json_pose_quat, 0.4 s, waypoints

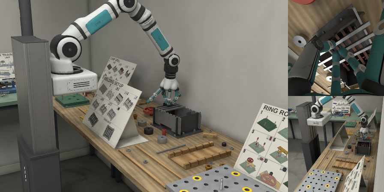R 638 13 128, 2 11 -99, 5 -99 -11, 12, tips 0 -15 147, 112 -36 130, 8 11 147, -8 11 146, -112 -36 130. Base. Camera -382 -1400 654, 50 82 -27, 86 -52 1
{"arm": {"position": [0.638, 0.013, 0.128], "rotation": [0.054, -0.998, -0.023, -0.010], "gripper": 0.012, "thumb": [0.000, -0.015, 0.147], "index": [0.112, -0.036, 0.130], "middle": [0.008, 0.011, 0.147], "ring": [-0.008, 0.011, 0.146], "little": [-0.112, -0.036, 0.130]}, "base": [0.000, 0.000, 0.000]}

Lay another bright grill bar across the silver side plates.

{"arm": {"position": [0.629, 0.027, 0.165], "rotation": [0.048, -0.997, -0.066, -0.008], "gripper": 0.016, "index": [0.113, -0.036, 0.130], "middle": [0.009, 0.013, 0.147], "ring": [-0.009, 0.013, 0.146], "little": [-0.114, -0.037, 0.128]}}
